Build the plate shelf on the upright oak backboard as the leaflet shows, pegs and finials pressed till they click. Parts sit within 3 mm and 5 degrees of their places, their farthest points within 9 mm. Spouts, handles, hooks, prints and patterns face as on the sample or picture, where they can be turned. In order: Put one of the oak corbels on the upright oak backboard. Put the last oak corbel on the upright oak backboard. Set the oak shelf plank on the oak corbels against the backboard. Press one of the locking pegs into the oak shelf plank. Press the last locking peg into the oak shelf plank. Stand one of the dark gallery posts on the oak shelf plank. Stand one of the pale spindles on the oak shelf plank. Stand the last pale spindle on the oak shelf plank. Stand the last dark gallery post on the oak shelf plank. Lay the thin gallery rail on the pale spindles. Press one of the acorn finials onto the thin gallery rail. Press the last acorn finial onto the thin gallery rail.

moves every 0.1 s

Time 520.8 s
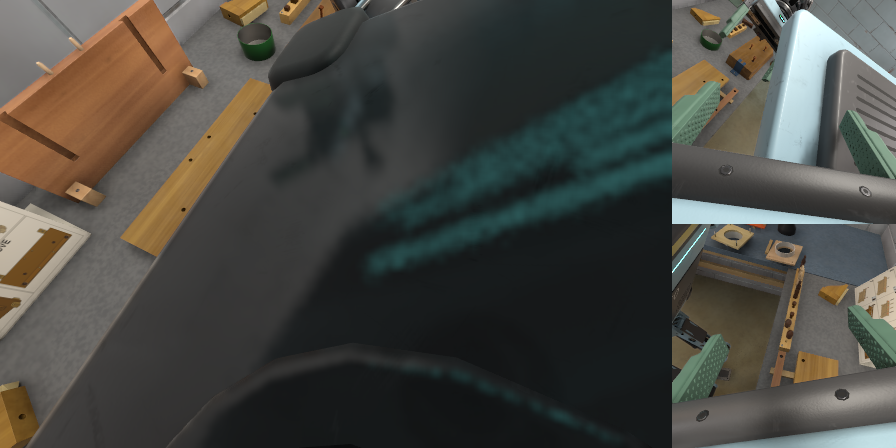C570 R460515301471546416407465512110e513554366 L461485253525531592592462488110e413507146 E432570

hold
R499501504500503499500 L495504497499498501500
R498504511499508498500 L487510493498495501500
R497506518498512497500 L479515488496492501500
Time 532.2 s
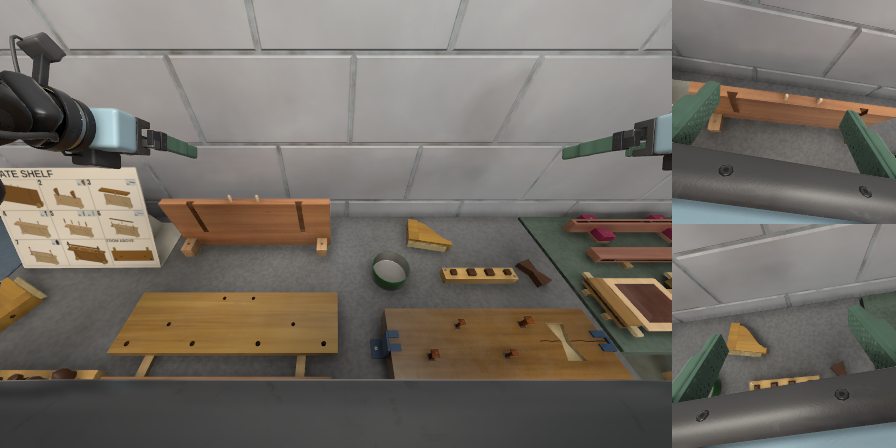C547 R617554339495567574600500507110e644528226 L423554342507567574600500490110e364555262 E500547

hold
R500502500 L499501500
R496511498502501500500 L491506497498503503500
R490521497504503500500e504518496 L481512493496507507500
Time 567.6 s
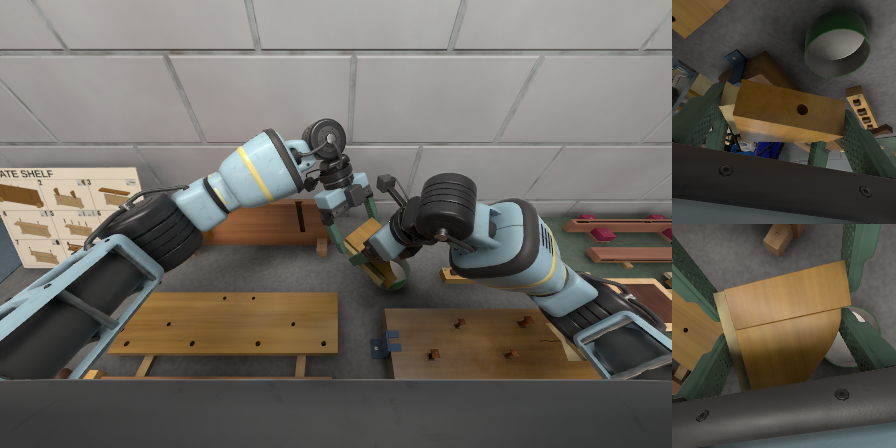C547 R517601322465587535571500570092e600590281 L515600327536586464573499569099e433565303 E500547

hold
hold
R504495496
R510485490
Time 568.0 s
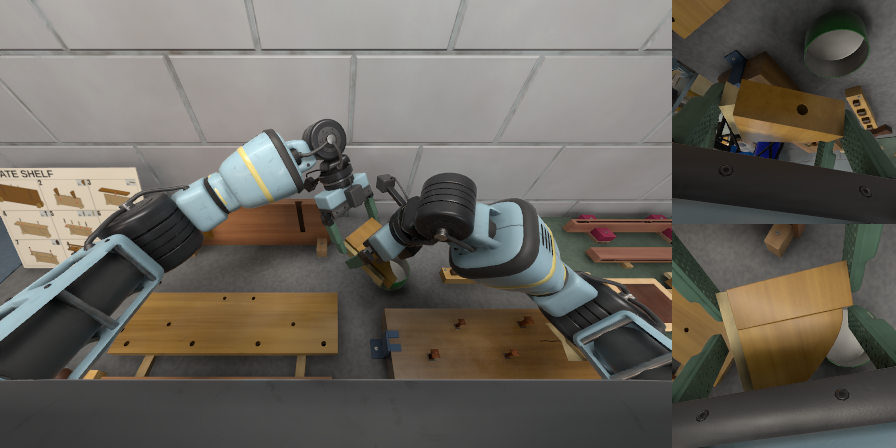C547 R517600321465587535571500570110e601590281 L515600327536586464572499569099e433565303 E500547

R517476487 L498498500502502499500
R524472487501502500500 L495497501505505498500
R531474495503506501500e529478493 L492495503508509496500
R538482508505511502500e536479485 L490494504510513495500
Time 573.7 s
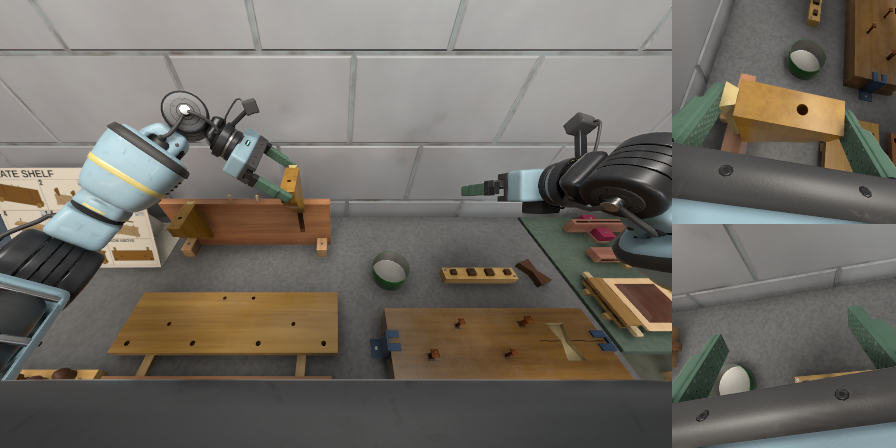C547 R580575340494567574600500508110e635572253 L477579350576564499499499400099e396571291 E500547

L500513503500500502500
hold
hold
hold
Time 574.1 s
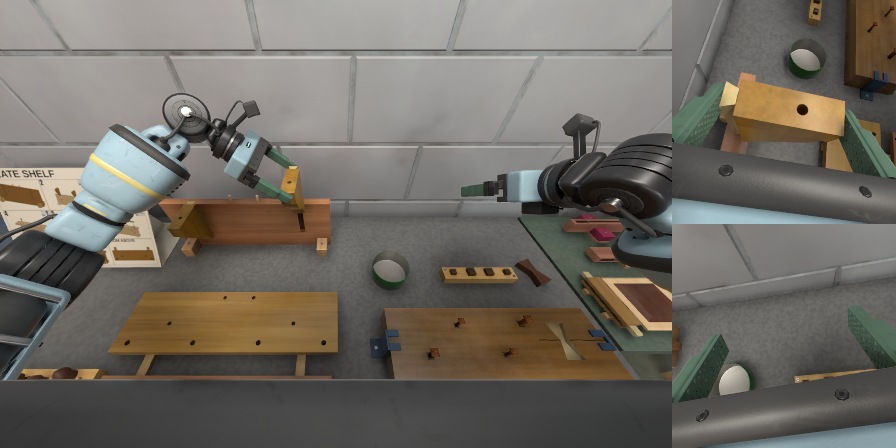C547 R580576340494567574600500508110e635572253 L477579350576565499499500400099e396571291 E500547

L500517503499500503500
L500523503
L499527504498500504500
R500501503 L499532504
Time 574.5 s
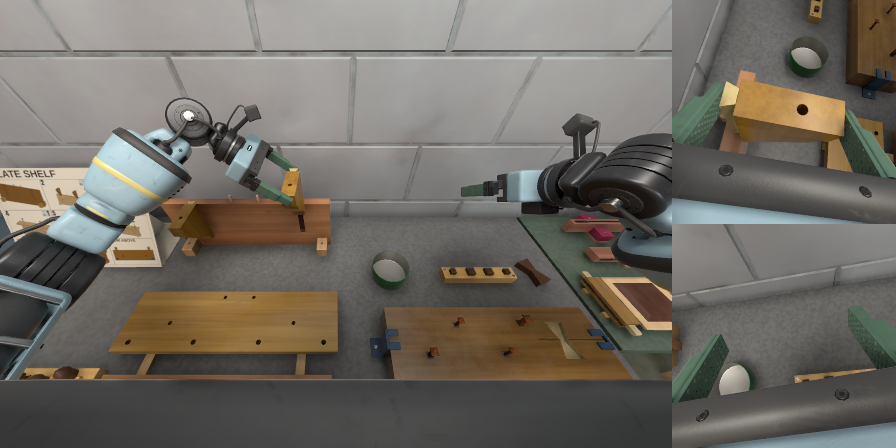C547 R580576340494567574600500508110e635572254 L477581351576565499498501400100e396572292 E500547

L500535505
L500535505
L499533505
L499534504
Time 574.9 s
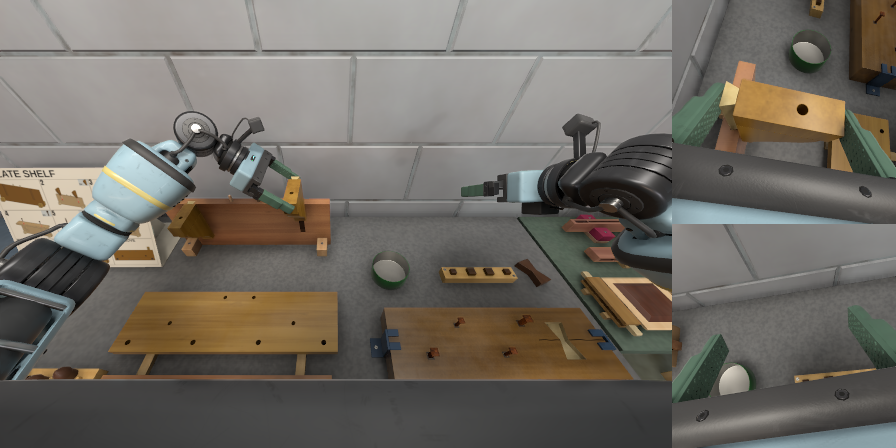C547 R580576340494567574600500508110e635572254 L477587351576565498498500400100e396575290 E500547

L499535504
L500535505
L500534505
L499534504
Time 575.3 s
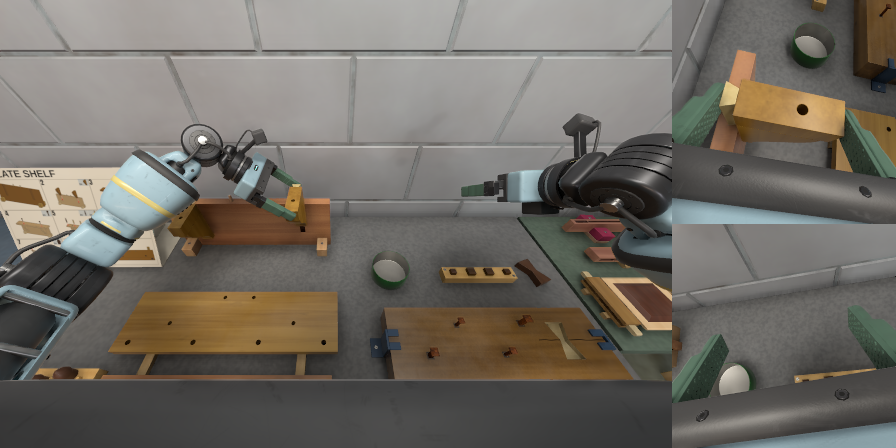C547 R580576340494567574600500508110e635572254 L477593351576565498498499400100e396577289 E500547

L499529504
L499524504
hold
hold
L500511503499500502500
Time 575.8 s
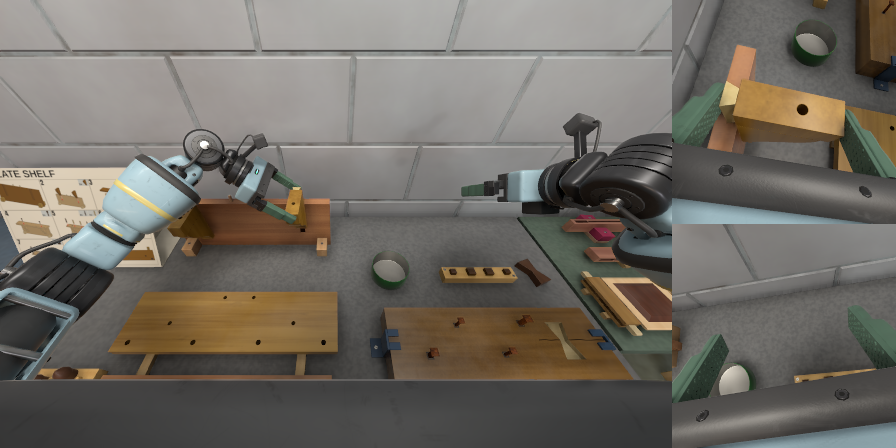C547 R580575340494567574600500508110e635572254 L477595351576565498498500400100e396578289 E500547

L500503502501500501510
L500501502501500500500
hold
hold
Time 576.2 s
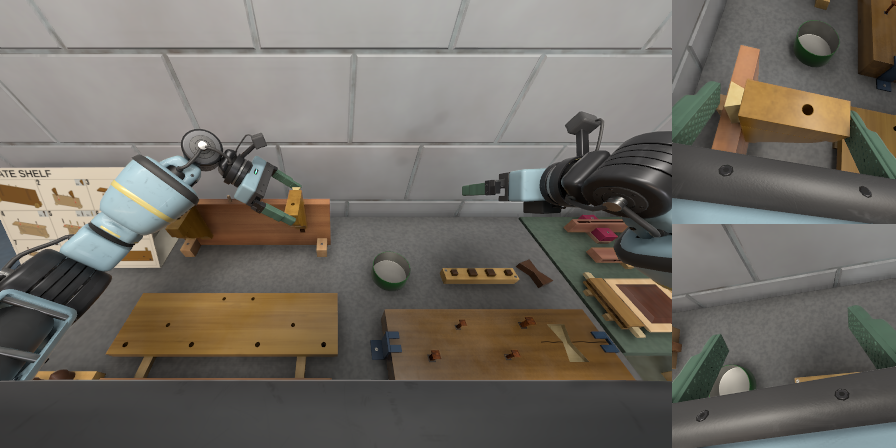C547 R580575340494567574600500508110e635572252 L477595350577564499498500400110e396578287 E500547

L500499499
L500492500
L500484500
L500480500
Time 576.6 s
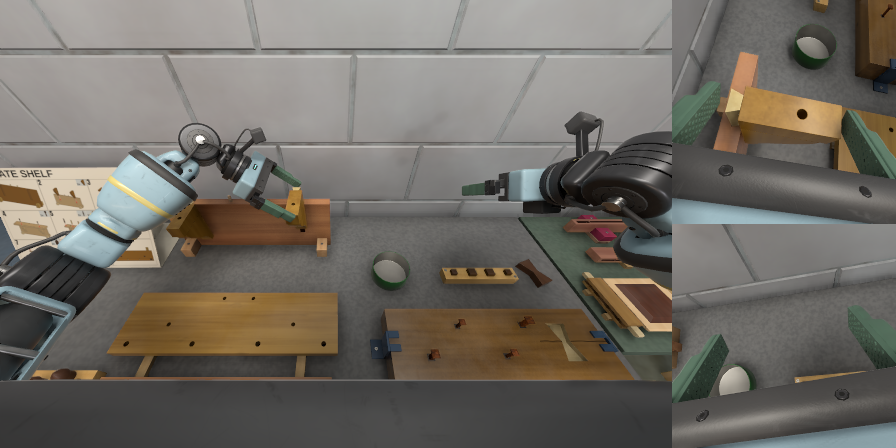C547 R580575340494567574600500508110e635572252 L477592350576565499498501400110e396576288 E500547

L500482500500499500460
L501489506499495501460
L501498512498491501460
L502503515497489501460
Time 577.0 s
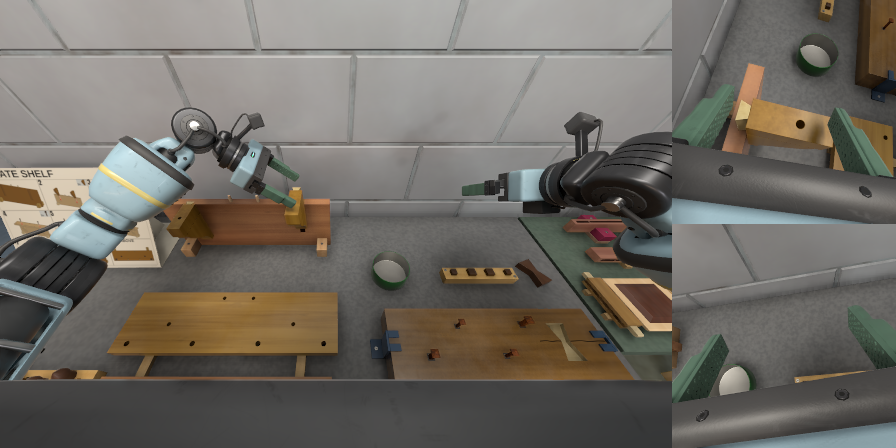C547 R580575340494567574600500508110e635572252 L478586352576565503505499400080e396574289 E500547

L501503515497488501460
L502502515497488501460
L501503513497489501460
L501506509499493500464
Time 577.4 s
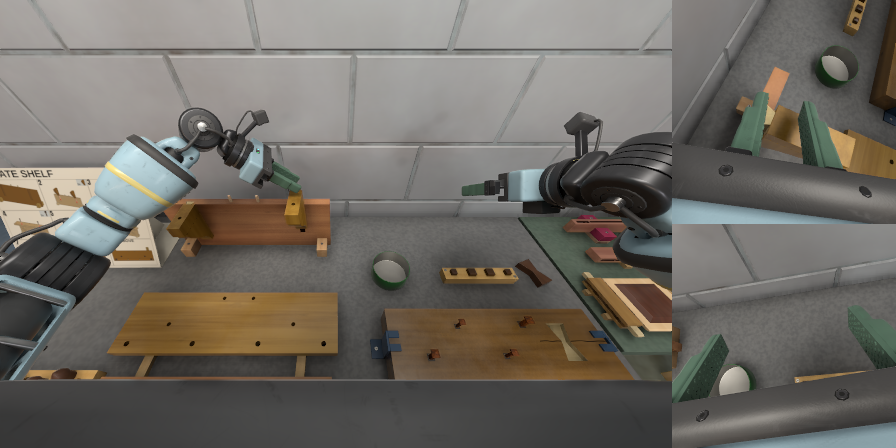C547 R580575340494567574600500508110e635572252 L478586358573567512520496402029e397573290 E500547

L500511503500497500500
L501513500500500501500
L501513500499500502500
L501516501499500503500
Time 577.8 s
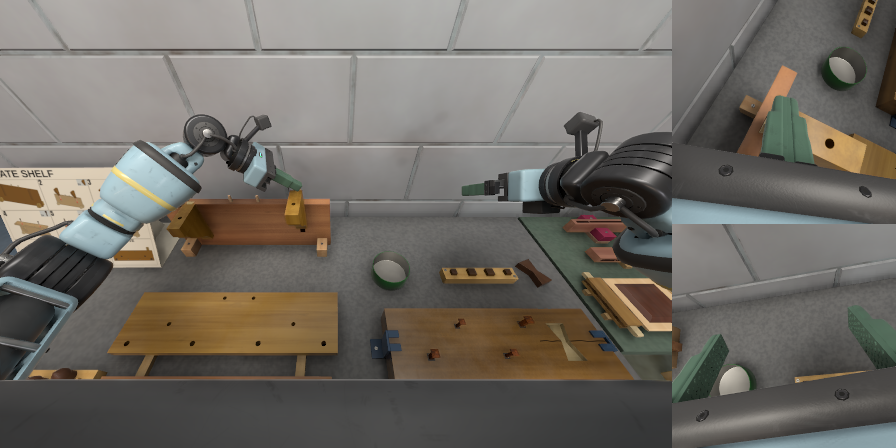C547 R580575340494567574600500508110e635572253 L479589360573567515525496403000e397574290 E500547

L500521501
L499526501498500504500
L499531501
L499534500
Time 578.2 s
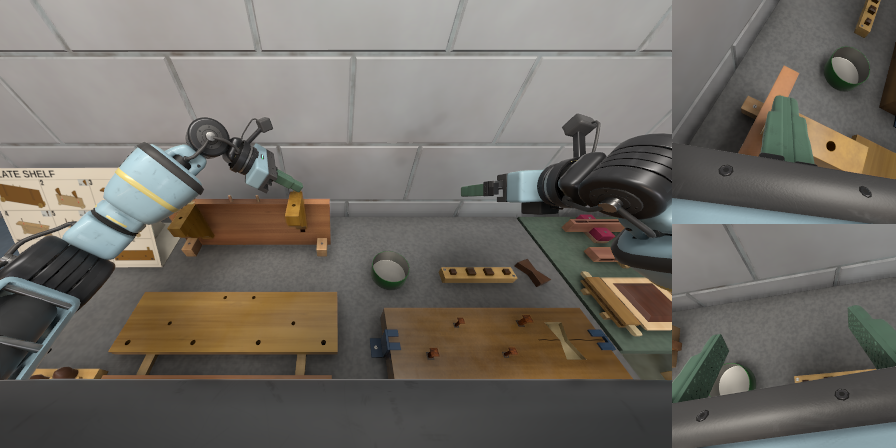C547 R580576340494567574600500508110e635572253 L479590361572567516525497403000e398575291 E500547

L498536500
L498535500
L498535500
L499534500
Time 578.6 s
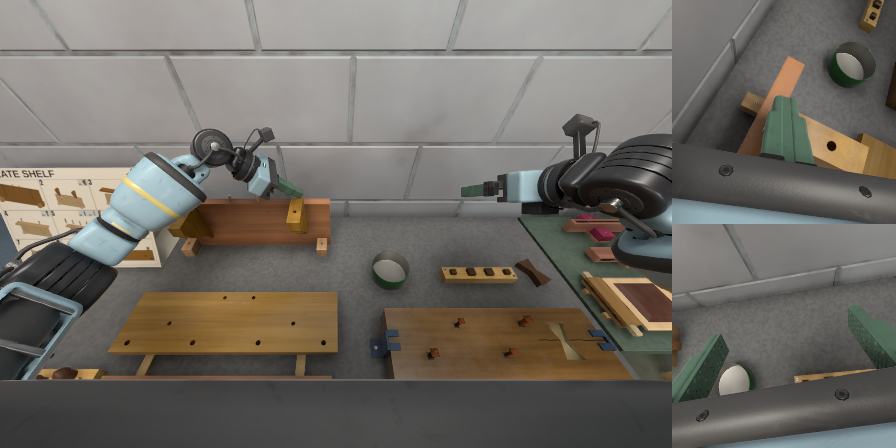C547 R580576340494567574600500508110e635572253 L479596361573567516525497403000e398577290 E500547

L499534499
L498534499
L498534499
L498531499
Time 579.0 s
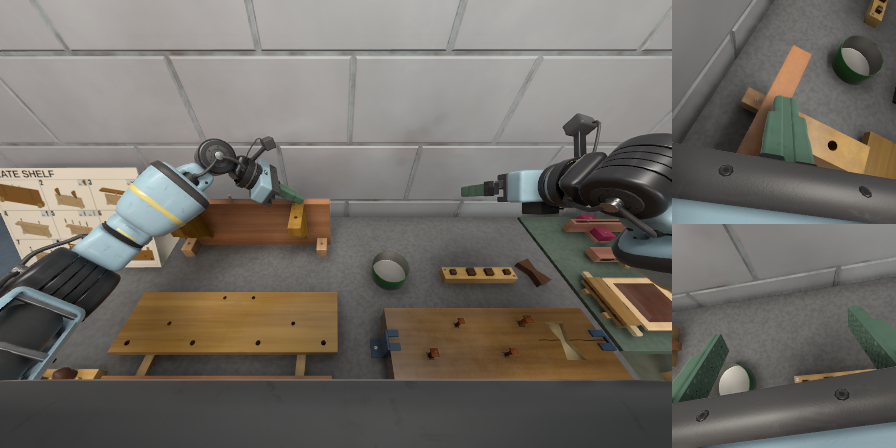C547 R580576340494567574600500508110e635572253 L479600361572567516525497403000e398579289 E500547

hold
hold
hold
L498514498
L496502497497501503500
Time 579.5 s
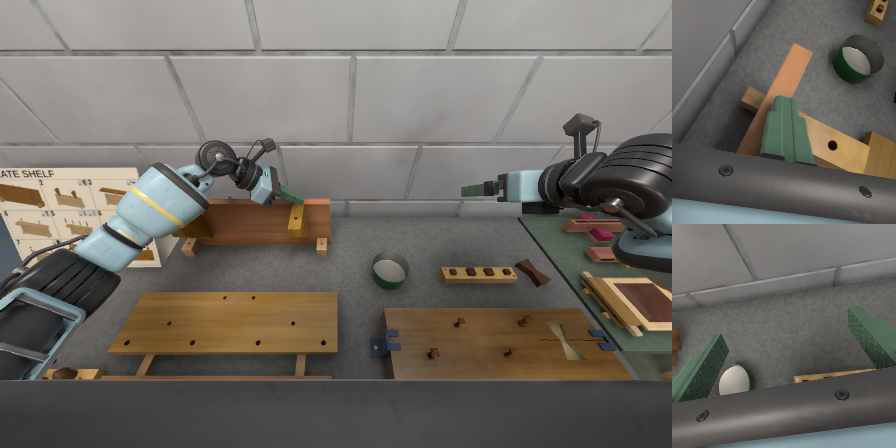C547 R580576340494567574600500508110e635572253 L479601361573567517525497403000e398579289 E500547

L496487496498501501500
L497472495499500500500
L499466486500500499500
L501474476
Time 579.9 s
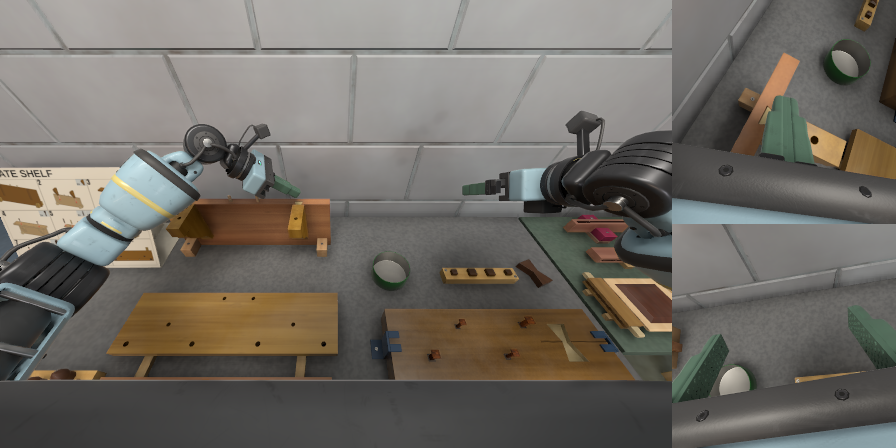C547 R580575340494567574600500508110e635572252 L477592357572567515525495403000e395575288 E500547

L502483473
L503489475
L503496483
hold
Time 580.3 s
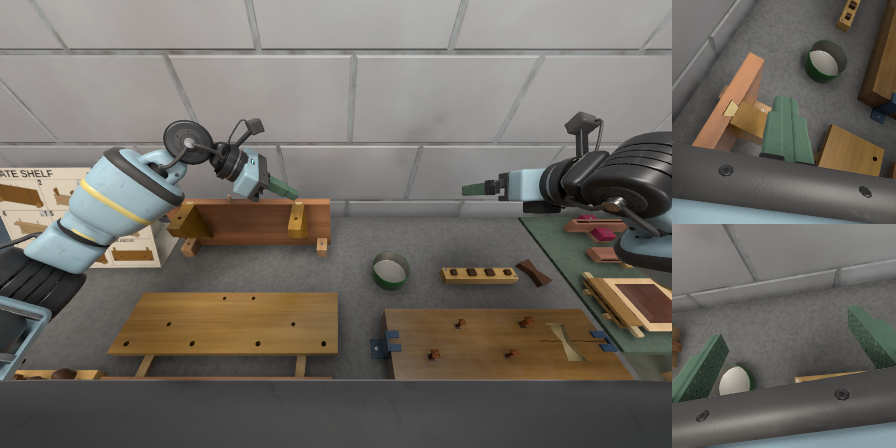C547 R580575340494567574600500508110e635572253 L478586347572567515525495403000e390574285 E500547

hold
hold
hold
hold
L500502500
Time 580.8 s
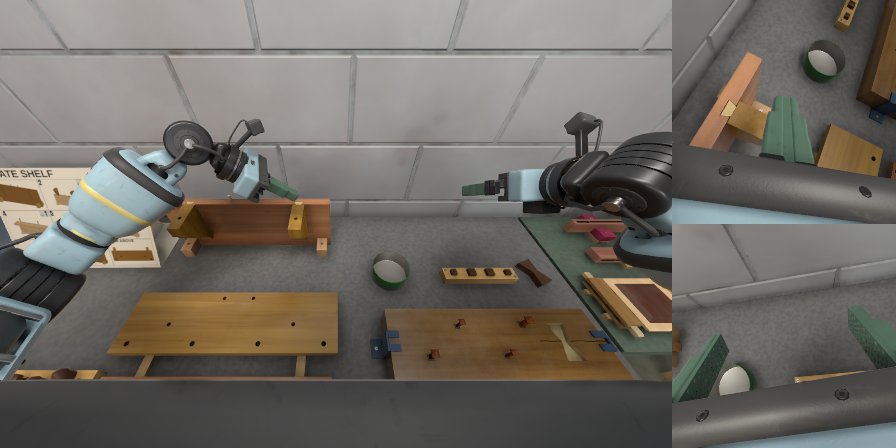C547 R580575340494567574600500508110e635572252 L478586347572567515524495403000e390575285 E500547

hold
hold
hold
B498502500
B491507500
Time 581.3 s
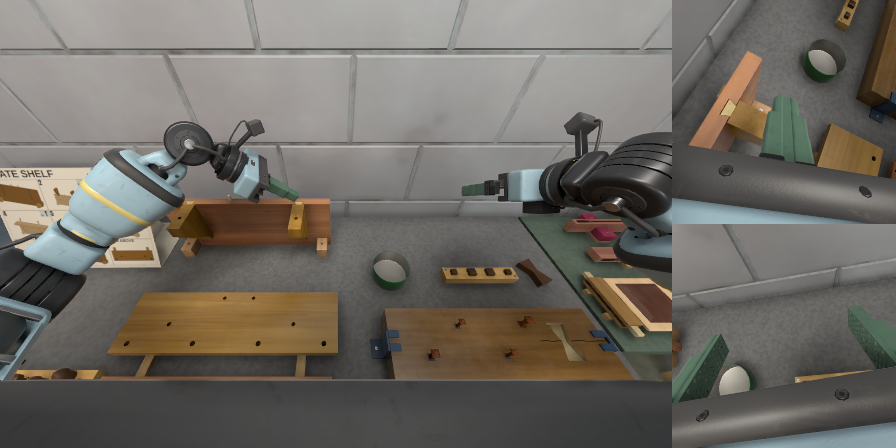C547 R580576340494567574600500508110e635572252 L478586347572567515524495403000e390575285 E500547

B482515500
B473523500
B466528500
B463531501
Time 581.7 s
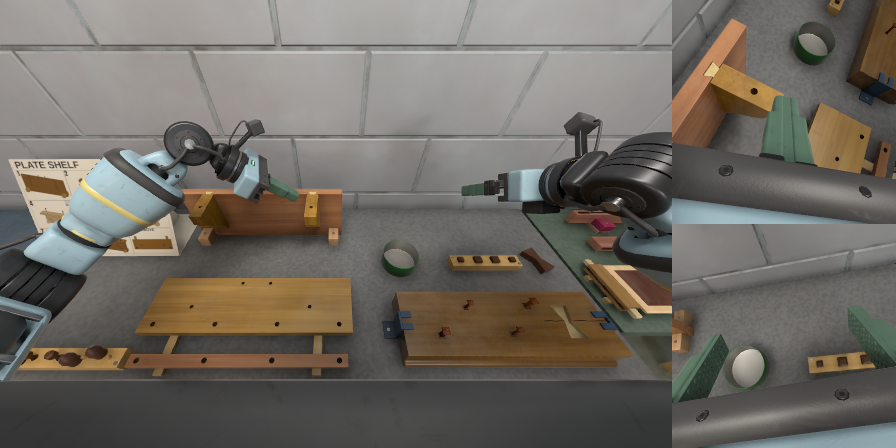C547 R580575340494567574600500508110e637572254 L478586347573567515524495403000e392575287 E500547

B462532501
L500501501 B464530500
B468526500
B476521500
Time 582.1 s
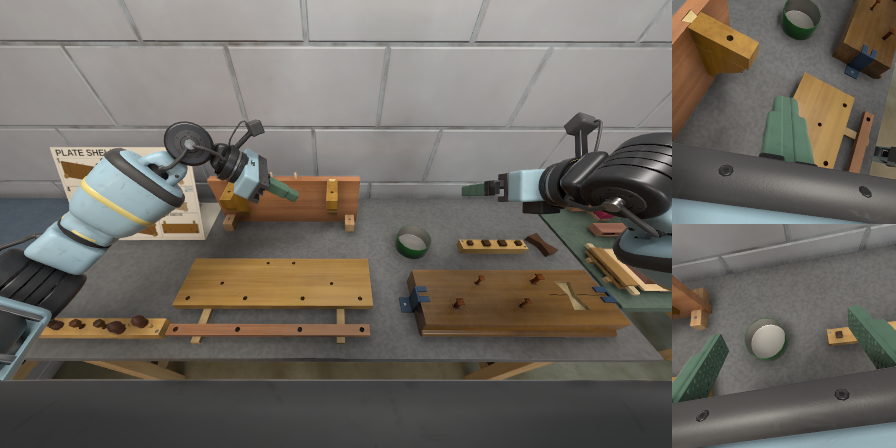C547 R581575340494567574600500508110e637572254 L478586347573567515524495403000e392575287 E500547

L502501501500500500500 B485513500
B494505500
hold
hold
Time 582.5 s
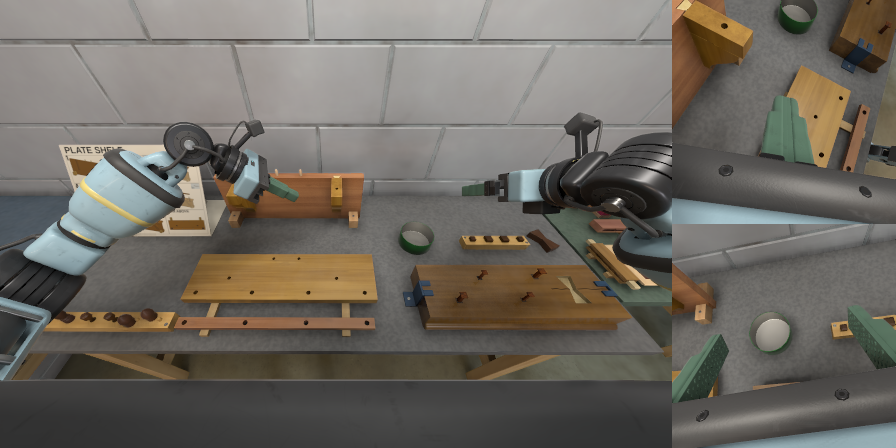C547 R580576340494567574600500508110e635572252 L478586347573567515524495403000e389575284 E500547

hold
hold
hold
hold
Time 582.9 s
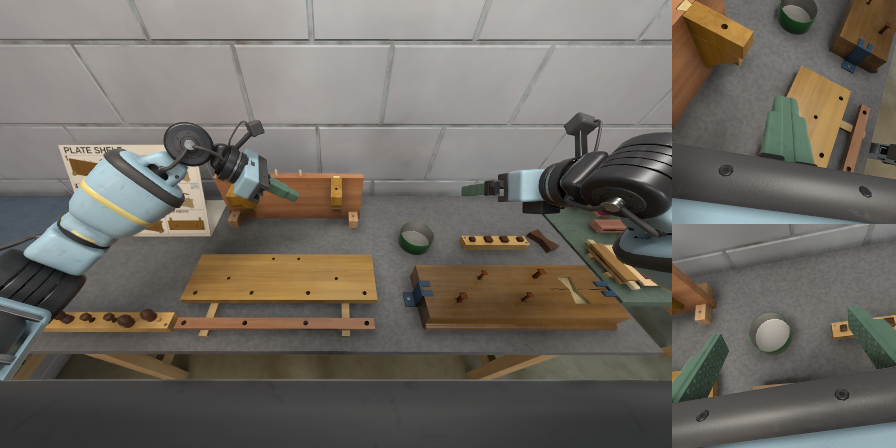C547 R580575340494567574600500508110e635572253 L478586347573567515524495403000e390575285 E500547

hold
R490507498498500501500 L491505497499495500540
R479514495496500502500 L480510494497490501540
R470520493495499502500 L470515491496486501540
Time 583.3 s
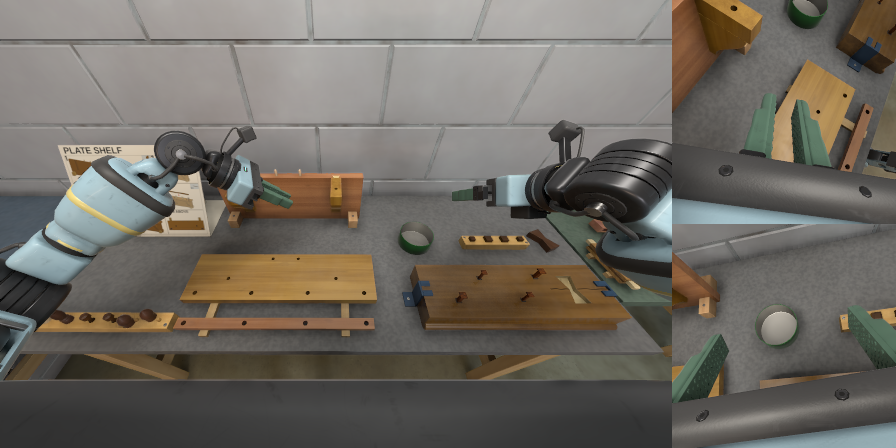C547 R575579339493569572600502508110e633574255 L473589345570568520534493406023e386575281 E500547

R466523493494499502500 L466516490495483500540
R465525492494499503500 L464518489495482500540
R464525492494499503500 L464518489495482501540
R464526491493499503500 L464519489495482502540
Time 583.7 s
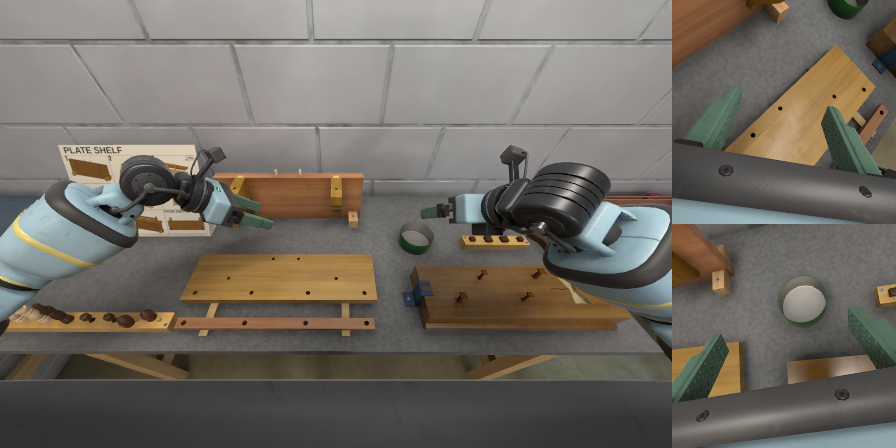C547 R561589336489574566599506509110e625582262 L459596341564570531555487417074e374575269 E500547

R464525492493499503500 L464519489495483501536
R464525492493499503500 L464519489495483501500
R464525492494499502500 L464518489494482501500
R464525492494500502500 L464518488494482501500
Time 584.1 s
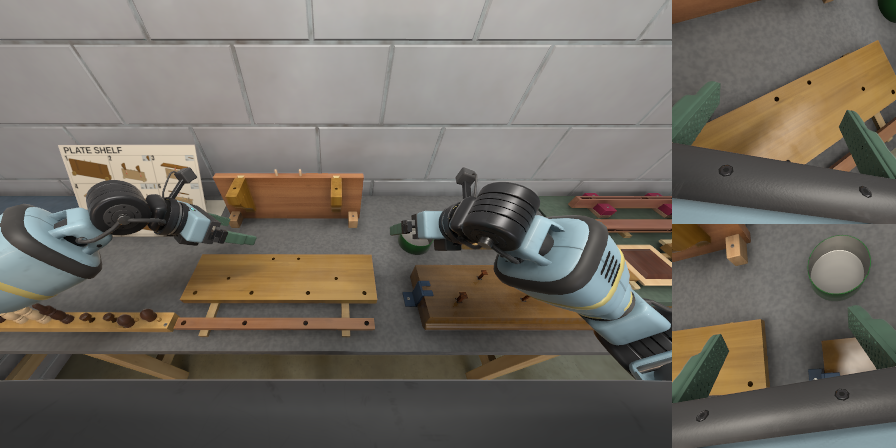C547 R544600332485580557599511510110e615590268 L442604336551575542577482439110e365572256 E500547

R464525492493500503500 L463519488495482501500
R464525492493499503500 L463519488495482501500
R464524492494499503500 L463518488495482501500
R464524491494499503500 L463518488495482501500
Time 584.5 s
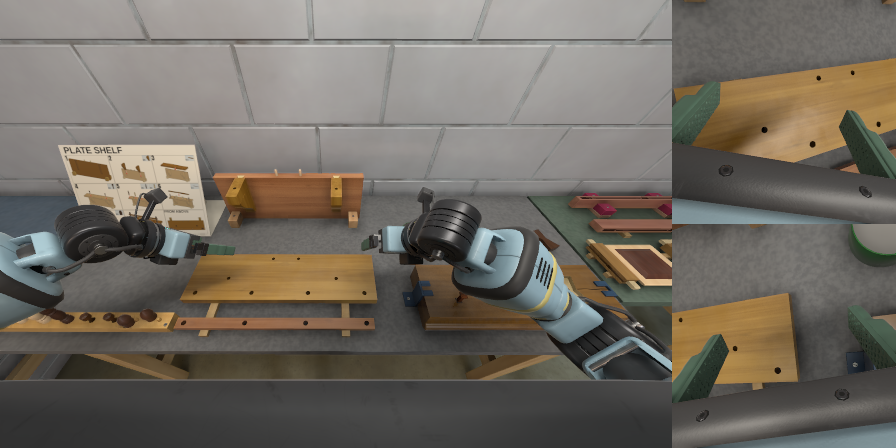C547 R528611328481585549598517509110e603597272 L426612331538579548590479463110e359566244 E500547

R465525492494499503500 L464519488495483501500
R470528493494499503500 L467522488495484501500
R478531495496499502500 L472526490496487501500
R489531497 L483530494497492501500
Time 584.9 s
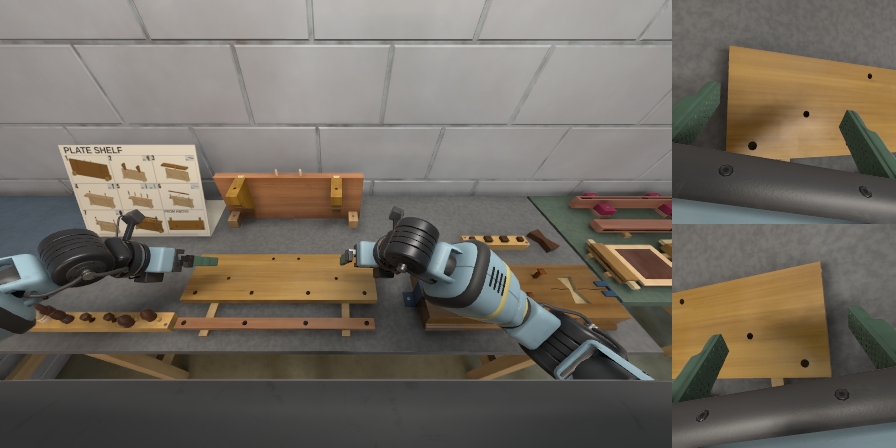C547 R517623325478588543597520509110e595603273 L413622326526582550596479484110e356561237 E500547

R497527499 L494531498
R500516500 L499520500500499500500
R500506500 L500507500
R500500500
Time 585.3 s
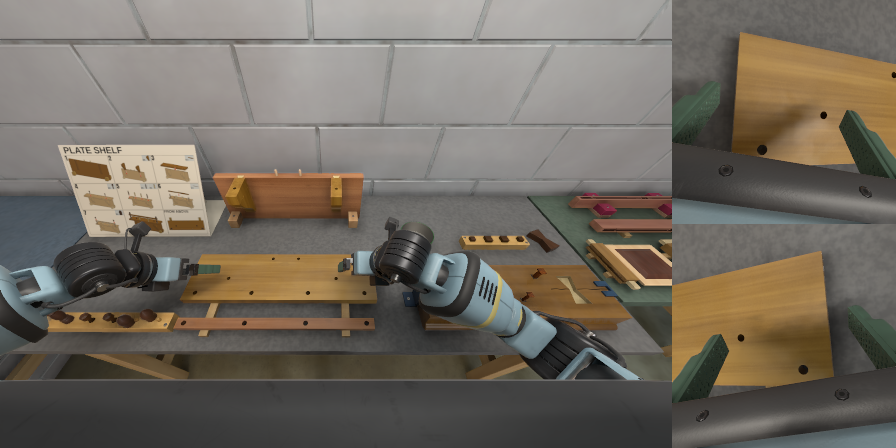C547 R516629325477587543597521510110e594606270 L412629326525583550597479486110e356564237 E500547

hold
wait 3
L501499501
hold
L500499500
